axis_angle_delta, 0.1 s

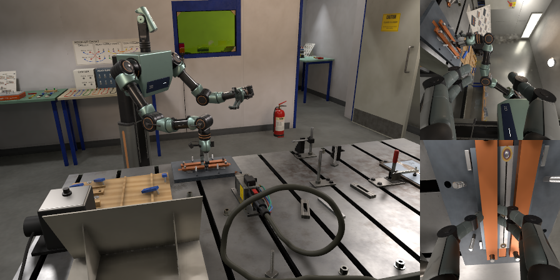R 573 -252 40, -2 1 -100, -62 78 2, 21, tips 0 -19 145, 12 19 147, -12 19 147. L 546 144 295, -6 -100 -4, -7 -4 100, 64, tips 0 41 146, 12 -40 147, -12 -40 147. Base. Camera 1293 -1522 707, -45 83 -34, 88 46 -4

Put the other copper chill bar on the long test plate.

right position: -0.1 0.0 0.2; rotation: 0.04 0.94 -0.33 0.1; gripper: 2.3; thumb: 0.0 -0.2 0.0; index: 0.0 0.2 0.0; middle: 0.0 0.2 0.0
left position: 0.0 0.0 0.0; rotation: 1.00 0.02 0.06 0.1; gripper: 6.4; thumb: 0.0 -0.1 0.0; index: 0.0 0.0 0.0; middle: 0.0 0.0 0.0
base: 0.0 0.0 0.0
